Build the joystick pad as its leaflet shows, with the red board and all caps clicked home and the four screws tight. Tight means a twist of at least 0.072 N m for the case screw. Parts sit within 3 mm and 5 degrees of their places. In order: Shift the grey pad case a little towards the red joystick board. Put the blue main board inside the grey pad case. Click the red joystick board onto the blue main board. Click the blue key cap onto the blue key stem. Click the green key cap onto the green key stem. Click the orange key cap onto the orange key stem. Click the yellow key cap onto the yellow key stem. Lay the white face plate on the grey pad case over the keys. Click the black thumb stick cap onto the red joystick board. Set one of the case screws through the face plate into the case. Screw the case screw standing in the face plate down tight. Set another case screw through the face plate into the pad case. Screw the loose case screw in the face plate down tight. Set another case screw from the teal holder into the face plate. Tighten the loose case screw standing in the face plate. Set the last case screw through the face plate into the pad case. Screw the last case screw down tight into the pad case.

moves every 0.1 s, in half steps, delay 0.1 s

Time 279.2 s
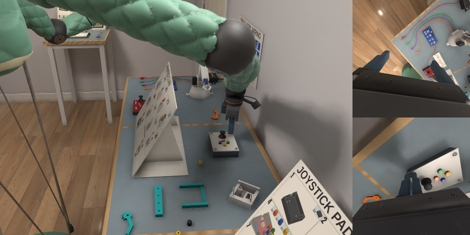C529 R559666519500600500457500410007e529547412 L465598670501600502571501429110e358590619

R498500499500608500500
R498500499500608500500
R498500499500606500500e495518514
R498500499500606500500
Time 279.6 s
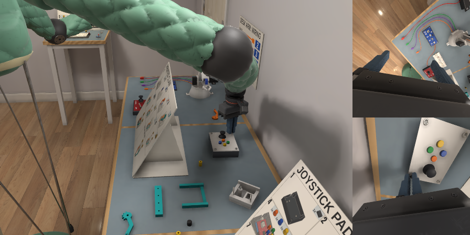C529 R559666519500600500405500469007e528550411 L465598670501600502571501429110e358590619

R498500499500606500500
R495500497500608500500
R495500497500610500500
R496500499498606500500
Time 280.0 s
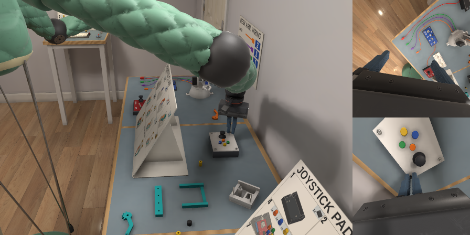C529 R559666519500600501412500548007e526553409 L465598670501600501571501429110e358590619

R496500499498606500500e496520517
R496500499500608500500
R496500499500610500500
R496500499500610500500
